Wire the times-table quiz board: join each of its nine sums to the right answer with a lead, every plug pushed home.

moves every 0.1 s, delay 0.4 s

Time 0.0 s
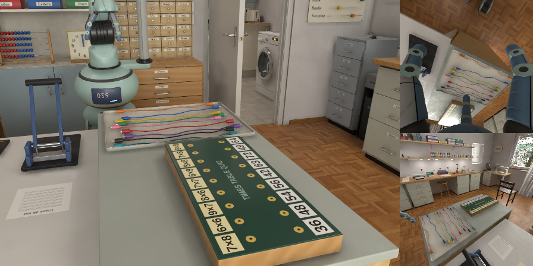C522 R412535596501600501598499521142t500418647i571541647m429541647e382445673

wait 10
R500496500
R500488499e500490500
R500480499e500480500
R501478498499500500500e501475499
R501483498500500500500e501476498
R500491501e501482497
R499499502501500500500
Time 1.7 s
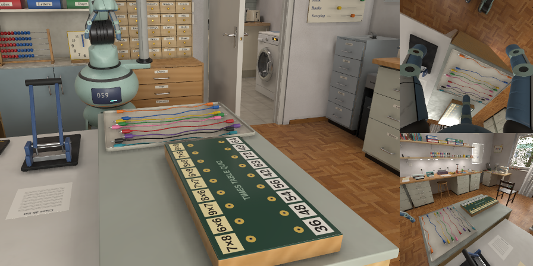C522 R412532596501600501598499521142t500418647i571541647m429541647e381443673

hold
hold
hold
hold
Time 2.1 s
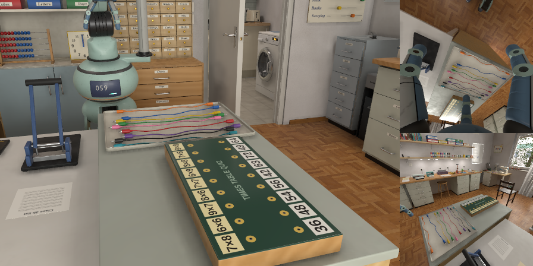C522 R412524595501600500598499521142t500418647i571541647m429541647e382433673

hold
B500501500
B499503499
B499505498
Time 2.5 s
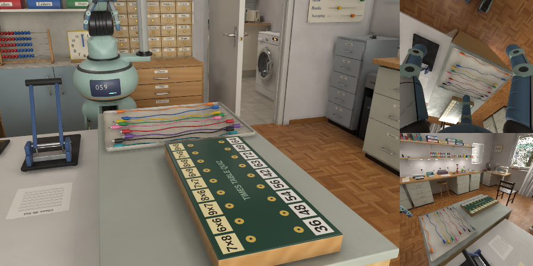C522 R412525596501600501598499521142t500418647i571541647m429541647e382433673

B499507498
B498509498
B497510497
B497511496
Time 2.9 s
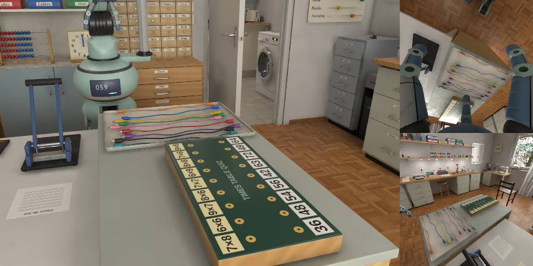C522 R412525596501600501598499521142t500418647i571541647m429541647e382433673

B497513496
B497515495
B496517495
B496519495
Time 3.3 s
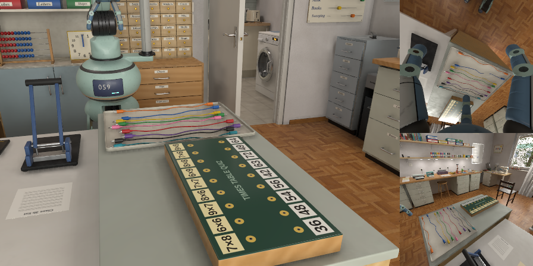C522 R415525597501600501598499520142t500418647i571541647m429541647e386433674

B495520494
B495521493
B495523493
B494525492
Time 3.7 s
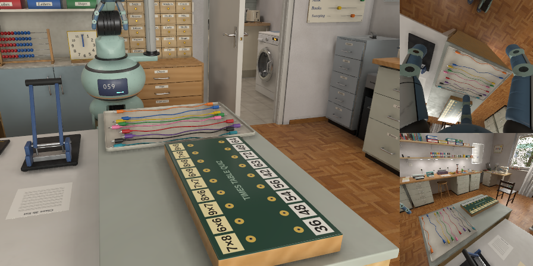C522 R420525600501600501598499519142t500418647i571541647m429541647e392433677

B494526492
B494527492
B494528492
B493529491
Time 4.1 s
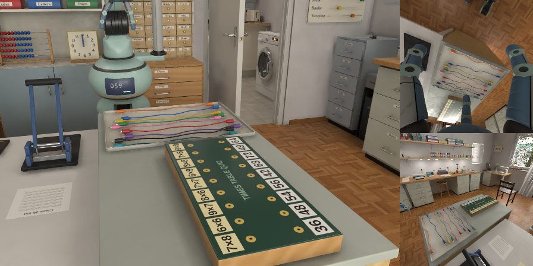C522 R427525603501600501599499517142t500418647i571541647m429541647e400433681

B493531490
B493532490
B492533490
B492534489
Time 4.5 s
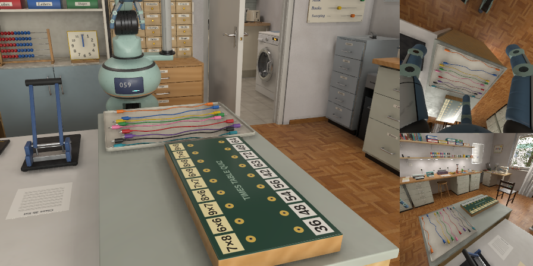C522 R436525607501600501599499514142t500418647i571541647m429541647e411433686

B492535489
B492536489
B492537489
B492537489
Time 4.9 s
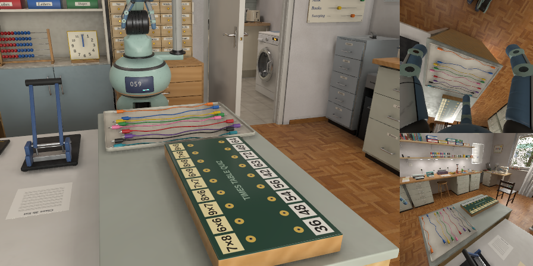C522 R447525611501600501599499511142t500418647i571541647m429541647e425433691

B491538488
B491539488
B491539488
B491540488
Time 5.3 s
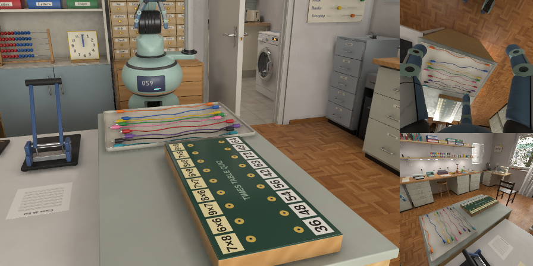C522 R460525616501600501600499508142t500418647i571541647m429541647e440433696

B491541488
B491540488
B491540487
B491540487
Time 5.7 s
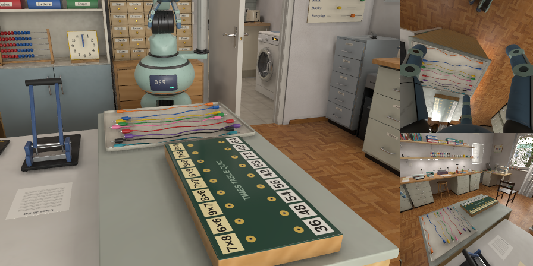C522 R473525621501600501600499504142t500418647i571541647m429541647e456433701

B491541488
B491541488
B491541488
B491540487
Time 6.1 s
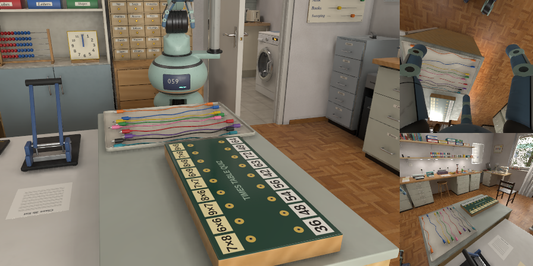C522 R488525625501600501600499500142t500418647i571541647m429541647e474433706

B490540487
B490540488
B491540488
B492540488
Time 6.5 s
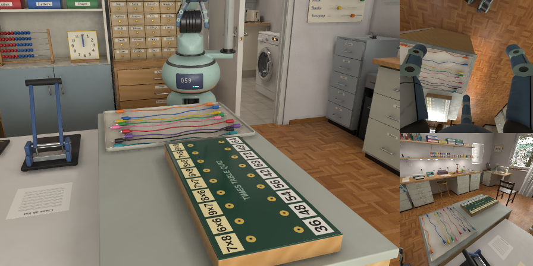C522 R503525628501600501600499497142t500418647i571541647m429541647e492433710

B492538488
B491537489
B491537489
B492537489
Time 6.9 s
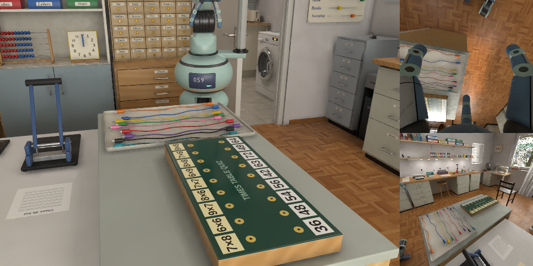C522 R517525631501600501600499493142t500418647i571541647m429541647e509433713

B492536489
B492535489
B492534489
B493532490
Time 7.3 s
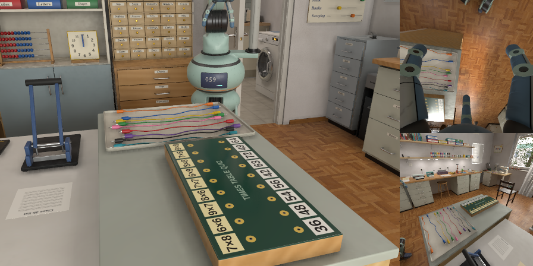C522 R531525634501600501599499489142t500418647i571541647m429541647e526433716

B493531491
B493531491
B493530491
B493528491
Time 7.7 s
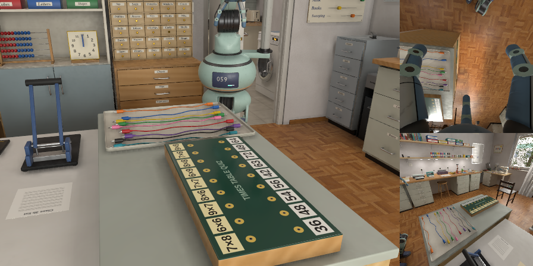C522 R542525635501600501599499486142t500418647i571541647m429541647e542433718

B494527491
B494526492
B495524493
B495522493
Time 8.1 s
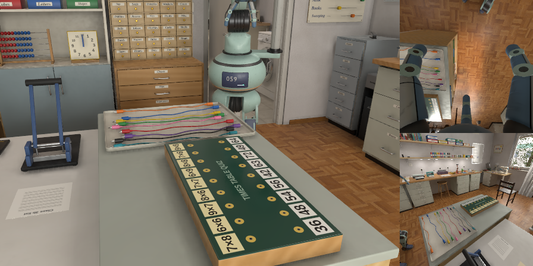C522 R555525636501600501599499483142t500418647i571541647m429541647e555433719

B495521493
B495519494
B496518495
B496517495
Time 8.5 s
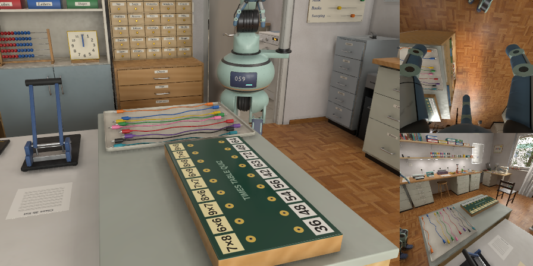C522 R565525637501600501598499481142t500418647i571541647m429541647e567433719

B497515496
B497513496
B497511496
B498509497
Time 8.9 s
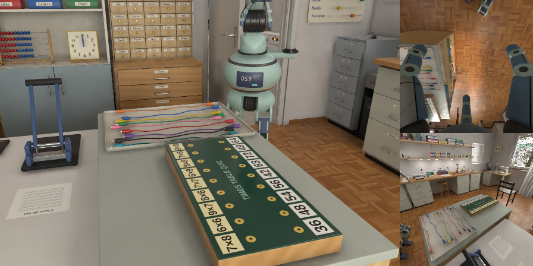C522 R572525637501600501598499479142t500418647i571541647m429541647e576433720

B498508498
B498506498
B499504498
B500503499
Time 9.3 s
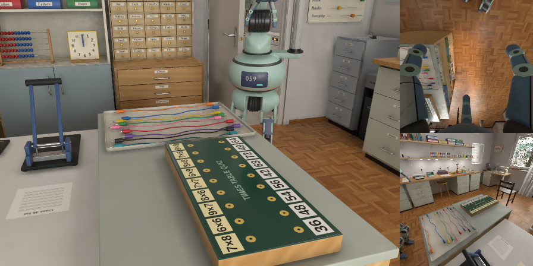C522 R577525638501600501597499478142t500418647i571541647m429541647e582433720

hold
hold
B501502498
B503505497
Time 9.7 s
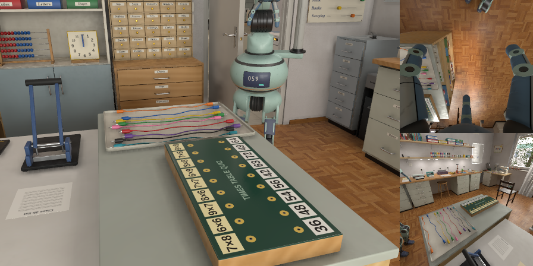C522 R579525638501600501597499477142t500418647i571541647m429541647e584433720

B504507496
B504508495
B505509493
B507511492
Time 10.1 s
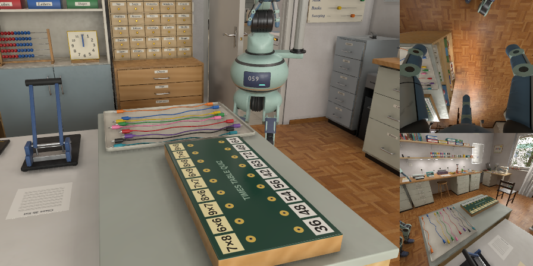C522 R579525638501600501597499477142t500418647i571541647m429541647e585433720

B508513491
B509515490
B509516489
B510517487
